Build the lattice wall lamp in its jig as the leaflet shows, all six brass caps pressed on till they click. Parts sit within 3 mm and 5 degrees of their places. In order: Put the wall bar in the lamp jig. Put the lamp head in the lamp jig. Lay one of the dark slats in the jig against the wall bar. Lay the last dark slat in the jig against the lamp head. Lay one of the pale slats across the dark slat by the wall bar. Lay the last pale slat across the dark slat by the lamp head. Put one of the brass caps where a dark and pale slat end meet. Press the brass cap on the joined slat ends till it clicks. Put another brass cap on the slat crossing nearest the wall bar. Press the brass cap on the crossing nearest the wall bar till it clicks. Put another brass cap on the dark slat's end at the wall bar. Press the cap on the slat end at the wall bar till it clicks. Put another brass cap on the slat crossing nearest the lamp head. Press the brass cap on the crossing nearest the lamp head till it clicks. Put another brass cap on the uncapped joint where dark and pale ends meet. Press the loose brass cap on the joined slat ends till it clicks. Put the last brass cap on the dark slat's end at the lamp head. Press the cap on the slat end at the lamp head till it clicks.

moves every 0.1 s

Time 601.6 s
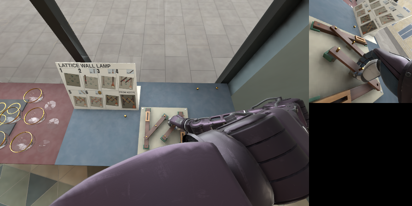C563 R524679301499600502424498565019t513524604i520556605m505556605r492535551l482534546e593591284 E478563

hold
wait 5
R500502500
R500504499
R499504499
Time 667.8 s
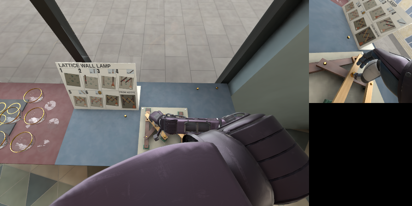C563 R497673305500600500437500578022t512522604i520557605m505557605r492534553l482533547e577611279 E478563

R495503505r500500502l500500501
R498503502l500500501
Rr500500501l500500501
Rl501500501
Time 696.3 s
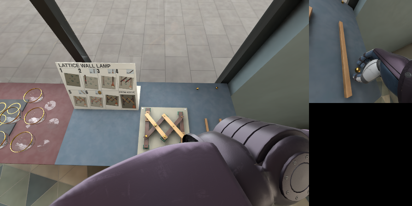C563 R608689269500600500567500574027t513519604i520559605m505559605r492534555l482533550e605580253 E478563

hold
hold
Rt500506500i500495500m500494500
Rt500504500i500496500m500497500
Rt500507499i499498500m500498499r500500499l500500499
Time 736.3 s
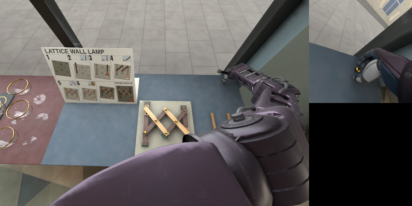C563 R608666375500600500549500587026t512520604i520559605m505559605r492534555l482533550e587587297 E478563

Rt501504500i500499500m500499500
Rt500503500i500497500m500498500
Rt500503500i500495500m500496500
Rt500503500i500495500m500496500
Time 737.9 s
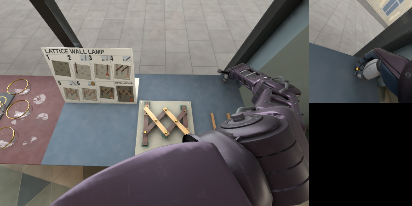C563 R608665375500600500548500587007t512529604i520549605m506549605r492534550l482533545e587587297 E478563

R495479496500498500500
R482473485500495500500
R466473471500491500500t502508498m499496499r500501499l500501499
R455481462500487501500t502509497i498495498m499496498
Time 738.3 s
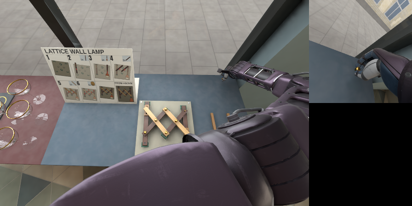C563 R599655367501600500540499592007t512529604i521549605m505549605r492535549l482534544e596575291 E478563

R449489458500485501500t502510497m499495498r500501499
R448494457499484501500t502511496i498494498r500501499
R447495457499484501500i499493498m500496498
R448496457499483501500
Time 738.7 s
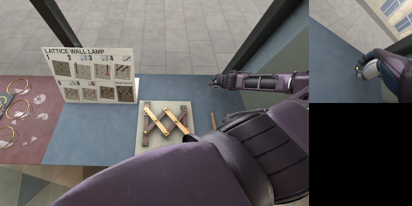C563 R578652350501600501518499598006t513530604i520549605m505548604r492536548l482535543e601561288 E478563

R449495457499483501500
R449495457499483501500
R448495457499483501500
R448496458500484500500t500510497
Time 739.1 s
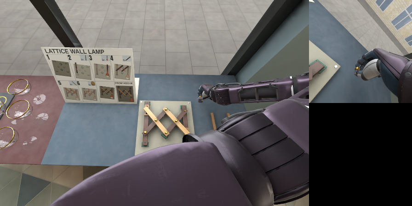C563 R557650332500600500494500600006t513530604i521549605m505548604r492536548l482535543e602558288 E478563

R450497459500485500500
R456500464499488501500
R462504469499490501500e497526496
R474509479500494500500
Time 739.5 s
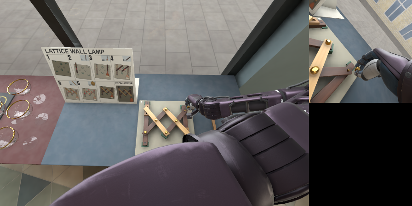C563 R540650318500600500478500598006t512529604i520549605m505548604r492536548l482535543e601568286 E478563

R486511490500496500500t501507498i499495498m500498499
R495508496
R498503499
hold
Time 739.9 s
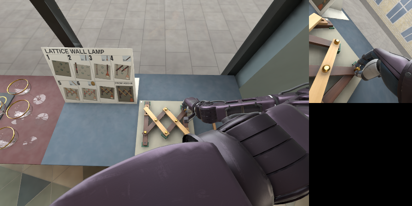C563 R538653316500600500476500597007t512529604i521548605m505549604r492536548l482535543e600573285 E478563

hold
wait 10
R499502501
R500503502
hold
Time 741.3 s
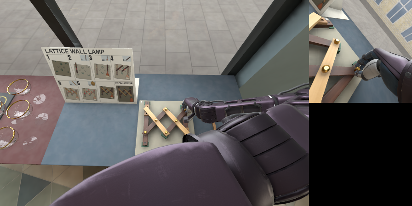C563 R538654317500600500476500597007t512529604i521548605m505549604r492536548l482535543e600573285 E478563

R499501500
hold
R499500500
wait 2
R499501500
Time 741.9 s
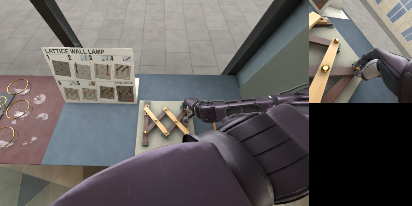C563 R538654317500600500476500597007t512529604i521548605m505549604r492536548l482535543e600574285 E478563

hold
R499502500
R499502500
R499503499
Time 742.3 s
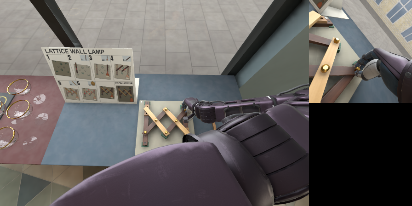C563 R538655317500600500476500597007t512529604i521548605m505549604r492536548l482535543e600574285 E478563

hold
R499502500
R499502500
R499501500
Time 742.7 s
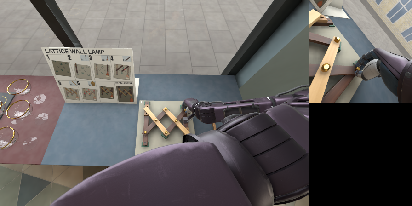C563 R538656317500600500476500597007t512529604i521548605m505548604r492536548l482535543e600575284 E478563

hold
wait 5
Rt501504499i499498499m500499499
Rt500501500i500499500m500499500
R499500501t500498500i500502500m500502500
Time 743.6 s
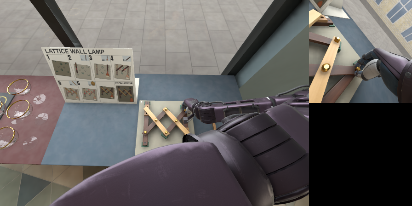C563 R538656317500600500476500597008t512528604i521549605m505549604r492536548l482535543e600575284 E478563

Rt500496500i500504500m500504500
Rt500494500i500507500m500507500r500500501l500500501
Rt500494500m500506501r500499504l500499503
Rt500497500i499504500r500499503
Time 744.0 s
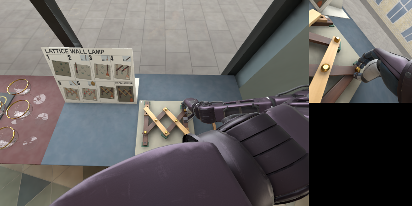C563 R538656317500600500476500597021t512522604i521556605m505556605r492535550l482534545e600575284 E478563

Rr500498503l501499505
Rt501500500r500498503
R499498500
R499495500r500500502
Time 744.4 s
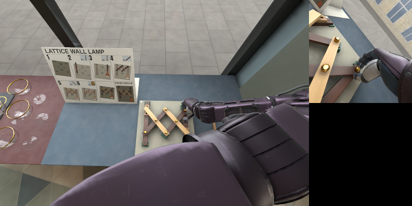C563 R538656317500600500476500597022t513522604i520557605m505556605r492533553l482533549e600575284 E478563

R499491500l500500501
R498490502
R497493507r500500501
R496497510
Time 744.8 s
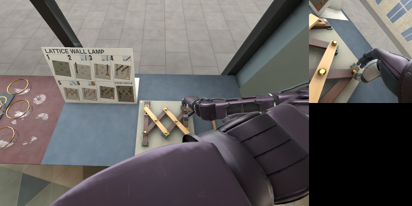C563 R538652318500600500476500597022t513522604i520557605m505556605r492533554l482533550e600573285 E478563

R496500510r500501501
R497502508
R498502504
R499502501
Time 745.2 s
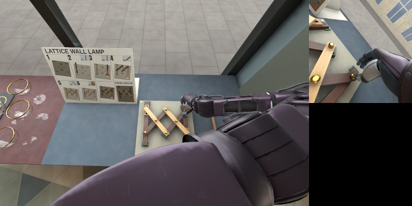C563 R537653321500600500476500597022t513522604i520557605m505556605r492534555l482533550e600574286 E478563

hold
hold
hold
R500505500
R500509499
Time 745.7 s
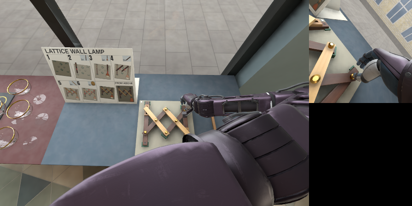C563 R537653322500600500476500597023t513521604i520557605m505556605r492534555l482533550e600575286 E478563

R500509499t499501500
hold
hold
R500503501t500500501
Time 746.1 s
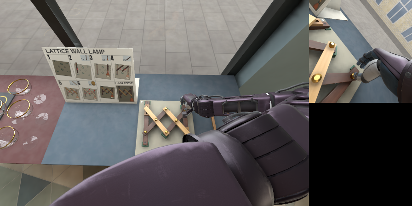C563 R537654322500600499476501597021t513523604i520557605m505556605r492534555l482533550e600575287 E478563

R500499500
R500497496t499499501
R501497491
R502500489
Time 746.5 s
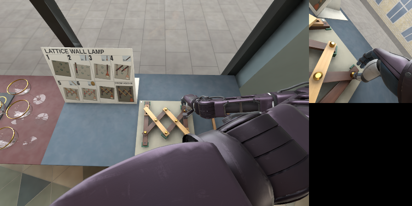C563 R537653319500600500476500597022t512522605i520557605m505556605r492534555l482533550e600573285 E478563

R501503490
R500506494t501500500
R499508497
R499507499
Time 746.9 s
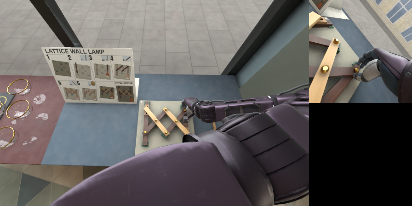C563 R538655317500600500476500597022t513522605i520557605m505556605r492534555l482533550e600574284 E478563

R499505500
hold
hold
hold
Rt500507499i500496500m501495500
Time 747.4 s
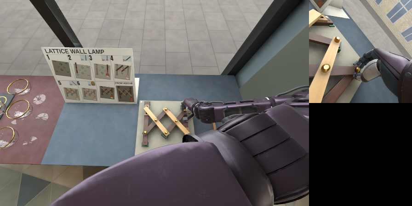C563 R538656317500600500476500597022t513522605i520557605m505556605r492534555l482533550e600576284 E478563

hold
Rt500506500i500496500m500495500
Rt500504500i500495500m500495500
Rt500498500
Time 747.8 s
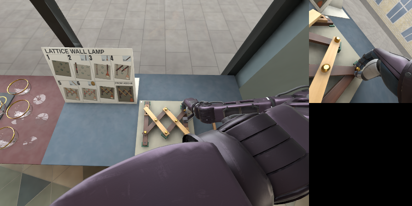C563 R538656317500600500476500597011t513528605i520552605m505550605r492534555l482533550e600575284 E478563

Rt500502499i500500499m500499499
Rt500507498i500499499m500498498r500500499l500500499
Rt501512497i499497499m499496498r500500497l500500498
Rt501512496i499496499m499495498
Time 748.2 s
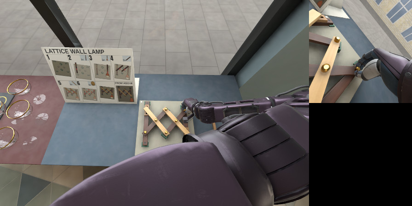C563 R538656317500600500476500597008t513529604i520550605m505549605r492534554l482533549e600576284 E478563

Ri499495499l501500498
Rt500506498i500497499m500497499r499500498l501500498
Rr499500498
Rr500500498l500500498
Rt500507498r500500498l500500498
R499498500
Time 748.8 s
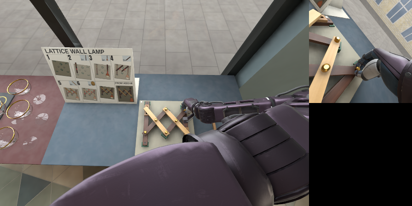C563 R538656317500600500476500597008t513529604i520550605m505549605r492534550l482533545e600576284 E478563

R499497500
Rr500501498l500501499
hold
R499499500
hold
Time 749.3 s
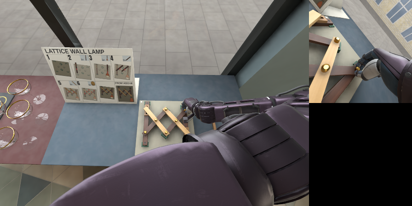C563 R538656317500600500476500597008t513529604i520550605m505549605r492535548l482534544e600575284 E478563

hold
Ri499497499r500501499l500501499
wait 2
R499501500t500504499i500498499m500499499
R499502500t500501500i501500500m500499500r500499500l500499501
Rt500498500i500502500m500502500
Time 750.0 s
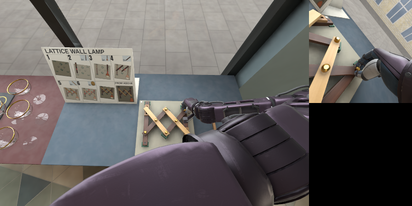C563 R538656317500600500476500597009t513528604i520551605m505549605r492535547l482535544e600575284 E478563

Rt500496500i500505500m500504500
Rt500491500i500509500m500510500r500500502l500500501
Ri500507500r500499503l500500502
Rr499501504l500499503
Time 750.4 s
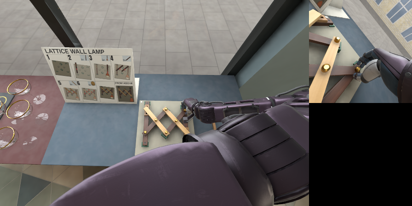C563 R538656317500600500476500597026t513520604i520559605m505558605r492534550l481534545e600575284 E478563

Ri500501501r500500505l500500503
hold
R500495500t500489500i500511500m500511500r500499503l501500501
R500486500501499499500t500483500i500517500m500517500l501499502
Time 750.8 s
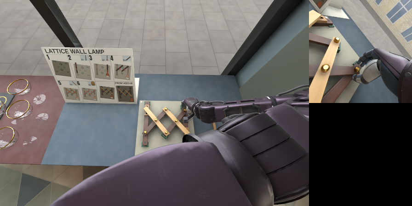C563 R538655317500600500476500597039t513514605i520565606m505565605r492534554l482534548e600575284 E478563

R507474498502494497500r500500501l501499502
R518463496505485494500r500500501
R528458495507479492500
R534459493508476492500
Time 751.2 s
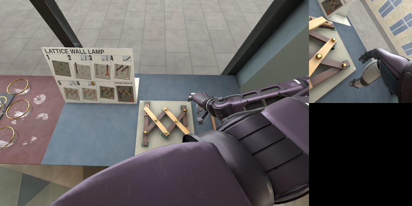C563 R547639316508599509454495589061t513502604i520576606m505576605r492534555l482533550e602553288 E478563

R535463493508476492500e489422500
R532468493507479494500e489439490
R526475494506485496500
R519483495504491497500
